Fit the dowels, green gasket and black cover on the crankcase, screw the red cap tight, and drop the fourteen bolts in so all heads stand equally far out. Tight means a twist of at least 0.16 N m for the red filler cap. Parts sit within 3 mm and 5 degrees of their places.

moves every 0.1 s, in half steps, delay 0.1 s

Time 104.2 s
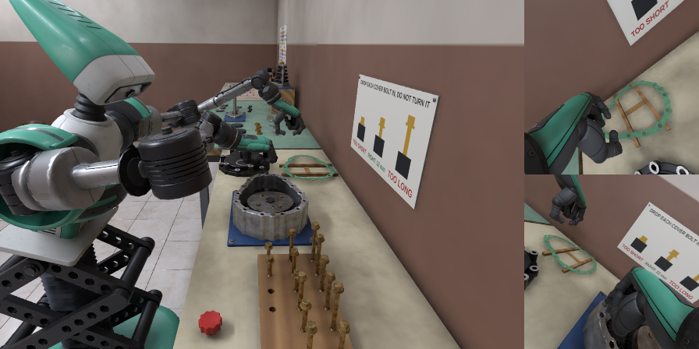C522 R508583467532593519589464527000t521544580i518547624m506543574r490540566l478539560e474543365 L530575528500600500400500495013t517472606i517433607m506456575r490460566l479461560e434563554

R503544503i500497499
R499544502i500497499
hold
Ri500497499
hold
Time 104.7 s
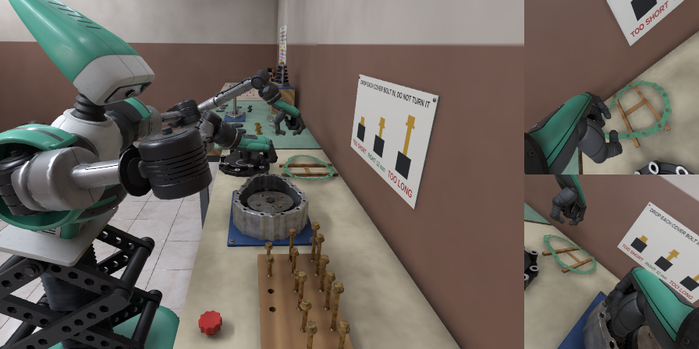C522 R508583467531593519590464526000t521544580i517548624m506543574r490540566l478539560e474543365 L530575528500600500400500495013t517472606i517433607m506456575r490460566l479461560e434563554

hold
R502522501i500497499e500498503 L504512498499512502500
R502498501e497486500 L502522494499522502500
R504468495e494480495 L499532492500532500500
R501440483500502503500i501496498e489472483 L496536489500538500500
R501444446502506501500i499500500 L492554488500536500500
R501472409500510500500i500501500 L493574489500528500500
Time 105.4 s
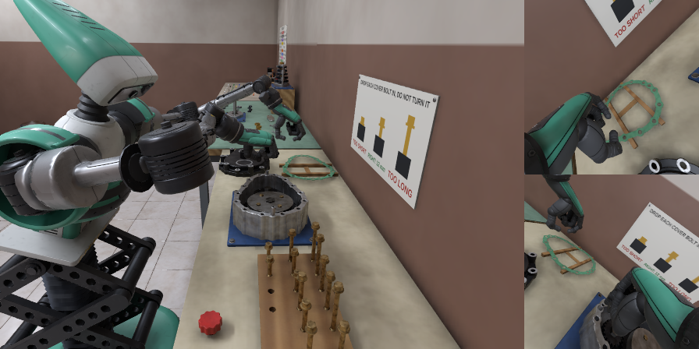C522 R508576465529594518591467526000t521544580i518544623m506543574r490540566l478539560e472538361 L530582526500600500402500519013t517472606i517433607m506456575r490460566l479461560e431566555

R506494387500514500500e467504406 L495580493500516500500
R507500383500516500500i500503501e460506408 L498564496499508502500
R507502383499516502500e453508407 L500536500
R504502383499514502500 L500514500
R504502383499514502500
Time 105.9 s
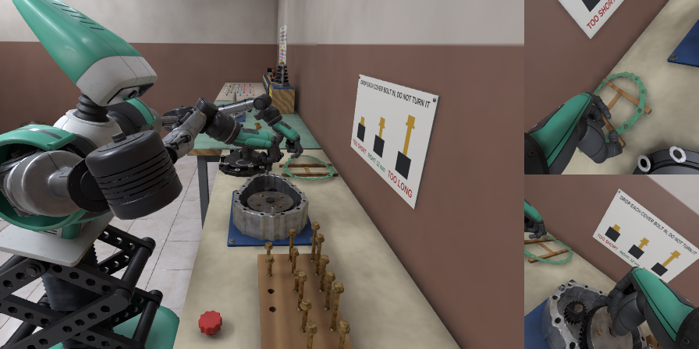C522 R510574437531594514593467515000t521544580i518548624m506543574r490540566l478539560e461540338 L529596525499600500404499529013t517472606i517433607m506456575r490460566l479461560e429569556

R503502385499514502500
R505502389499516502500e431520423
R506504397500514500500e431518436
R504518430500510500500
R502532467
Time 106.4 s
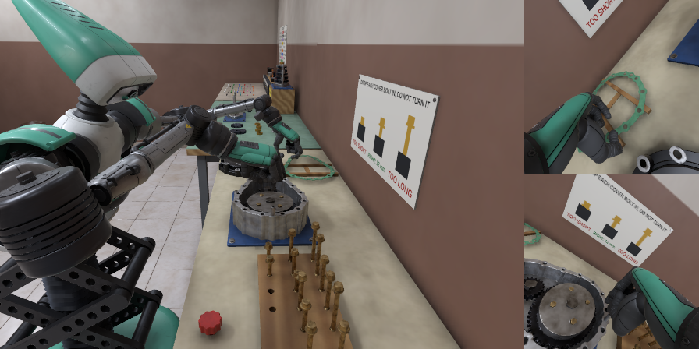C522 R511574409532594511594467504000t521544580i518548625m506543574r490540566l478539560e445546320 L529596525499600500404499529013t517472606i517433607m506456575r490460566l479461560e428569556

R499528492
hold
hold
R500500500
hold
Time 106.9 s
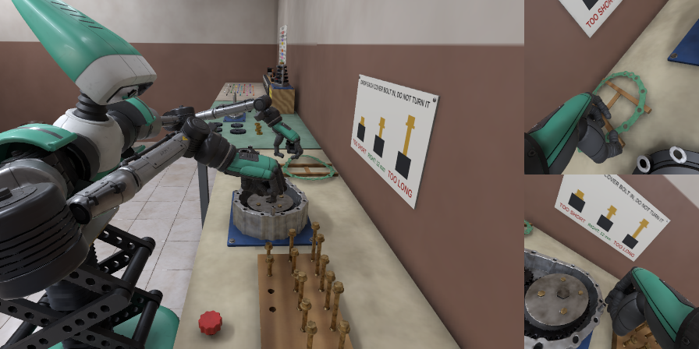C522 R511578407532594510595467503000t521544580i518548625m506543574r490540566l478539560e444547319 L529596525499600500404499529013t517472606i517433607m506456575r490460566l479461560e428569556

hold
hold
hold
R503506500
R507514498
R505518497
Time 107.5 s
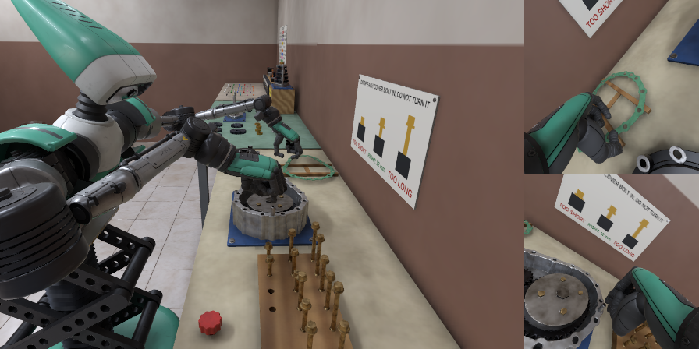C522 R512579407532594510595468503000t521544580i518548625m506543574r490540566l478539560e445548320 L529596525499600500404499529013t517472606i517433607m506456575r490460566l479461560e428569556

R503514497
R500512500
R500512500
Ri499500500
hold
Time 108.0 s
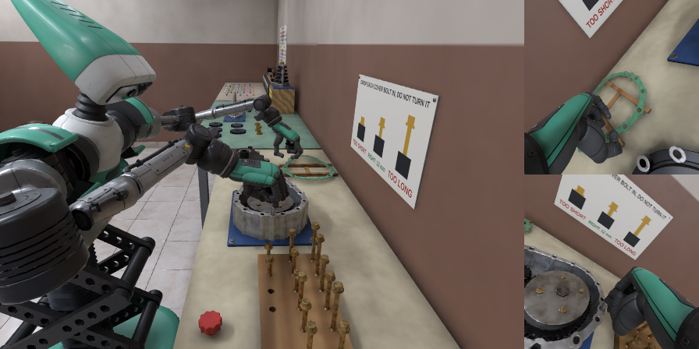C522 R513582406533594510594467503000t521544580i517549625m506543574r490540566l478539560e445549319 L529596525499600500404499529013t517472606i517433607m506456575r490460566l479461560e428569556

hold
Ri500497499
Ri500496499
hold
Ri501495498
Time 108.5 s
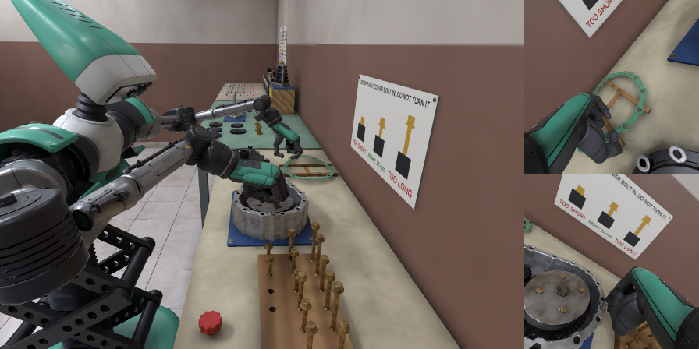C522 R513582406533594511594467503000t521544580i517550625m506543574r490540566l478539560e445549319 L529597525499600500404499529013t517472606i517433607m506456575r490460566l479461560e428569556

R494510500
R487516500i500497499
R484518500i500499500
Ri500499500
R497516497
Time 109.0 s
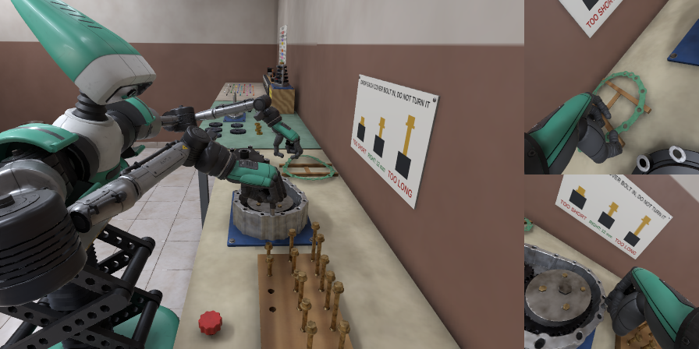C522 R511582407533594511594466503000t521544580i517548625m506543574r490540566l478539560e444549319 L529596525499600500404499529013t517472606i517433607m506456575r490460566l479461560e428569556

hold
R498516499
Ri500497499
hold
R501516498
